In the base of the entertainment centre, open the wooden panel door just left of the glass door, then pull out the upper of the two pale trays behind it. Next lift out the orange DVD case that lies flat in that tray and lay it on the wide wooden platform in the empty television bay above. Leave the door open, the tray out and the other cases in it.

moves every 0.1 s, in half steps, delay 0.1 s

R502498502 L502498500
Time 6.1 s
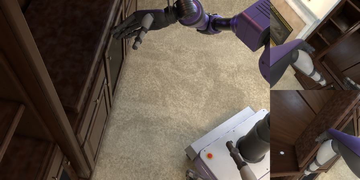C559 R489788497433533434444536575168t526482716i537682718m507683719r478684713l451681680e619841576 L574773335445518582582496556168t526518716i537318718m507317719r478316713l451319680e724848272

R502498502 L502498502
Ri501500500m501500500r500482502l500496502
Ri503500500m502500500r501428488l503461511
Ri504500500m503500500r503398448l510407492
Rm503500500r504417408l513397443
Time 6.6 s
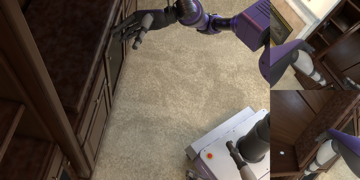C559 R489788498433533434444536575168t526482716i539682718m508683719r478628708l453652690e619841576 L574773335445518582583496556168t526518716i537318718m507317719r478316713l451319680e724848272

Rr503465423l508438421
Rr501495461l502485441
Rl500501479
Rt500501500i501498501m500499500r501500497l501502491
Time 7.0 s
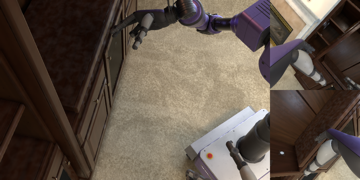C559 R489788498433533434444536575168t526481716i541682718m511683719r482570618l462567610e619841576 L574773335445518582582496556168t526518716i537318718m507317719r478316713l451319680e724848272

R502508502506500503500t500509502i500488501m500491500
R500524502514502505500t500514502i500486501m500488500
R498542502519504510500t500513501i500489500m500488500
R496558504525506512500t500508500i500490499m500488500e529502511
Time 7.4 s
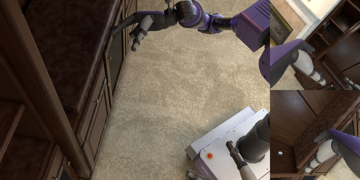C559 R488791498431536437444529578153t526491718i541669720m511673719r483570616l463568605e621841577 L574773335445518582583496556168t526518716i537318718m507317719r478316713l451319680e724848272

R498564504531506515500i500489500m500488500e533500511
R502566504531506515500i500489500m500488500e531502507
R504566504531506513500t500503498i500488500m500488500e526506498
R502568504531506513500t500510500i500489500m500488500e521510494
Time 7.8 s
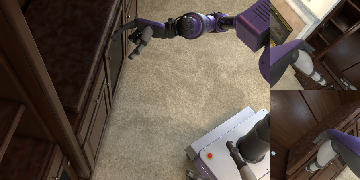C559 R487805499425542449446504584132t526498718i541655720m511657719r483570616l463568605e632842580 L574773335445518582583496556168t526518716i537318718m507317719r478316713l451319680e724848272

R500566504529506513500t500512500i500489500m500488500e517510492
R502570504529506513500t500511500i500488500m500488500e515512487
R500568504529506513500t500511500i500488500m500488500e512516483
R500568502529506511500t500511500i500488500m500488500e508520481
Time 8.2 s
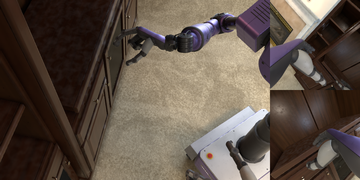C559 R486820501418544464451477584102t527512718i541639720m511641719r483570616l463568605e642844580 L574773335445518582583496556168t526518716i537318718m507317719r478316713l451319680e724848272

R498568504529504511500t500511500i500488500m500488500e506518478
R500570504529504511500t500511500i500489500m500488500e504518478
R500570504529504513500t500511500i500495500m500495500e500520478
R498570504529504513500t500511500i500497500m500496500e496520476
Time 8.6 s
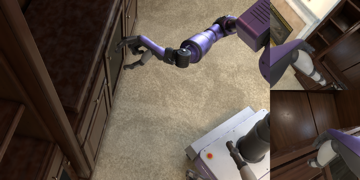C559 R485834502412543479458453578072t526526718i541624720m511625719r483570616l463568605e648847577 L574773335445518582583496556168t526518716i537318718m507317719r478316713l451319680e724848272

R495570506529506511500t500511500m500498500e493522473
R495568506529506511500t500501500m500499500e487520473
R497570506531504511500t500508499i500495499m500495499r500501497l500501497e484518474
R498570504531504511500t500504500i501500500m500499500r500501500l501500500e480518476
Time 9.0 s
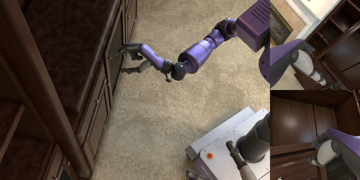C559 R484849504407536493468431565061t527535718i541622720m511623719r483570616l463568604e651850573 L574773335445518582582496556168t526518716i537318718m507317719r478316713l451319680e724848272

R497570506529504511500t500507499i500498499m500497499r500500499l500500499e474518475
R495570506529504511500t501513498i499496499m500495499r499501496l500501496e470518473
R495572508529504509500t500501500i500502500m500502500r499500501l500500501e469518471
R495570508529506509500t499497501e465520469
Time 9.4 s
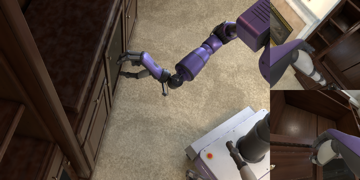C559 R483864505404526505479414547044t527547716i541618718m511618718r483571612l462569601e649853569 L574773335445518582582496556168t526518716i537318718m507317719r478316713l451319680e724848272

R495570508531506509500l501500503
R493570507531506509500r500500501l501500501
R493570509529506509500t500499500
R493570509529506509500
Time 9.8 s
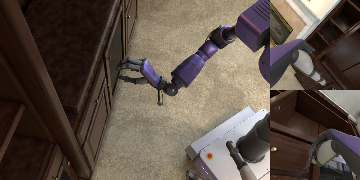C559 R482879507402513515491404525054t526542718i542622719m511623719r482570616l463569605e642857563 L574773335445518582582496557168t526518716i537318718m507317719r478316713l451319680e724848272

R493566507527504507500
R493558507524504504500
R493544509518504502500
R495530506512504499500
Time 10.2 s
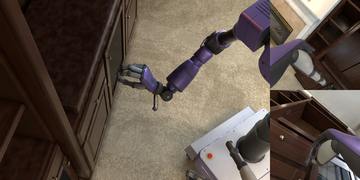C559 R481892508402500519501400505055t526541718i542622719m511623719r482570616l463568605e634861555 L574773335445518582582496557168t526518716i537318718m507317719r478316713l451319680e724848272

R497516506506504497500
R500506502503502494500
R502500502
hold
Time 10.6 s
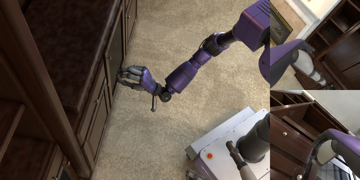C559 R480895508402499521501400500055t526541718i542622719m511623719r482570616l463568605e632862552 L574773335445518582582496556168t526518716i537318718m507317719r478316713l451319680e724848272

hold
hold
R502496502
R504494502
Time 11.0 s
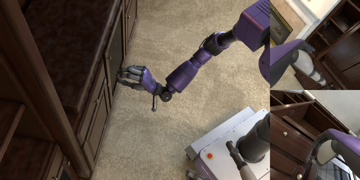C559 R480895508402500521500400500055t526541718i542622719m511623719r482570616l463568605e632861553 L574773335445518582583496556168t526518716i537318718m507317719r478316713l451319680e724849272

hold
hold
hold
R500504502 L502502502
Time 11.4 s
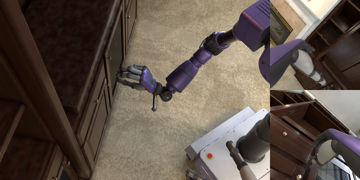C559 R481895509402501521499400500055t526541718i542622719m511623719r482570616l463568605e633861553 L574773335445518582582496556168t526518716i537318718m507317719r478316713l451319680e724849272

R502514502e477514492 L502514500e493518505
R504530502e470526499 L502532500e491538507
R502546500e470538497 L500548502e491552509
R502552500e471544487 L502552504e495556512
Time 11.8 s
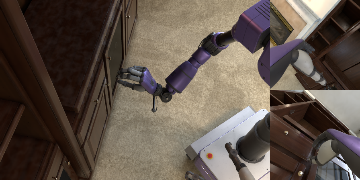C559 R481900509402501521499400500055t526541718i542622719m511623719r482570616l463568605e631863554 L574778335445518581582496557168t526518716i537318718m507317719r478316713l451319680e724852273

R500548502e475544488 L502548502e495552510
R502544500e479542490 L502544502e493550507
R500540502e483540492 L502540502e490546503
R502540502e486540495 L502538502e488544501
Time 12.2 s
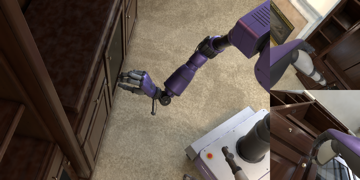C559 R481911509402500521500400500055t526541718i542622719m511623719r482570616l463568605e627871554 L574789335445518582582496556168t526518716i537318718m507317719r478316713l451319680e724864275

R502538500e484540495 L502538502e488544501
R500538500e484540495 L502538500e488544501
R500538500e483542492 L502540500e490546501
R500536500e482542494 L502536502e488544501
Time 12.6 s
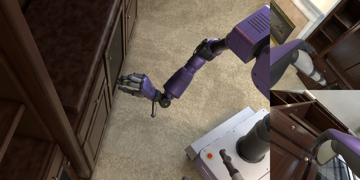C559 R481920509402500521500400500055t526541718i542622719m511623719r482570616l463568605e625879555 L574798335445518581582496557168t526518716i537318718m507317719r478316713l451319680e723874275

R500526500e484538498 L504526504e480540498
R500514500e486526501 L504512504e480528498
R500500500 L504500502
hold
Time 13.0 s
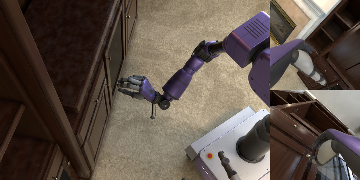C559 R481925509402500521500400500055t526541718i542622719m511623719r482570616l463568605e624886557 L574803335445517582582496557168t526518716i537318718m507317719r478316713l451319680e720883276

hold
hold
hold
R477500508t500505500i500496500m500496500 L502498502
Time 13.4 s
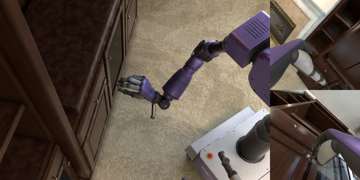C559 R480924509402500521500400500055t526541718i542622719m511623719r482570616l463568605e623886558 L574803335445518582582496556168t526518716i537318718m507317719r478316713l451319680e720883275

R450500515
R432500520t500505500i500496500m500496500
R432500518t500504500i500496500m500496500
R442498515t500504500m500496500
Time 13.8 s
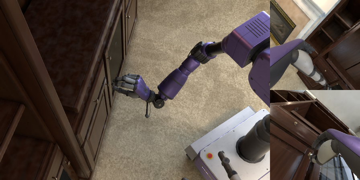C559 R469925512402499520501400500045t527547718i542618719m511618719r482570616l463568605e618886555 L574803335445518582582496556168t526518716i537318718m507317719r478316713l451319680e720883275

R455498512t500504500i500496500m500496500
R471498507t500504500i500496500m500496500
R484498504t500504500i500496500m500496500
Rt500504500i500496500m500496500
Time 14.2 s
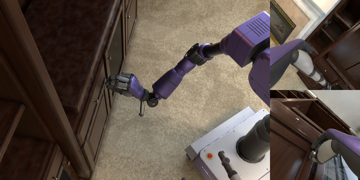C559 R460925514402499520501400500035t527552718i542613719m511613719r482570616l463568605e611886551 L574803335445518582582496556168t526518716i537318718m507317719r478316713l451319680e720883275

Rt499504500i500496500m500496500
R502498500500502500500t499504500i500496500m500496500
Rt500499500i500496500m500496500
Rt500499500i500496500m500496500
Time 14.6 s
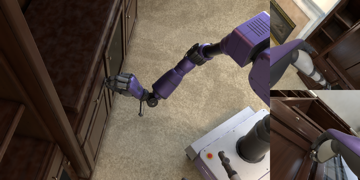C559 R460925514402500521500400500026t526556718i542608719m511608719r482570616l463568605e611886551 L574803335445518582582496556168t526518716i537318718m507317719r478316713l451319680e720883275

Ri500496500m500496500
Ri500496500m500496500
Ri500496500m500496500
Ri500496500m500496500
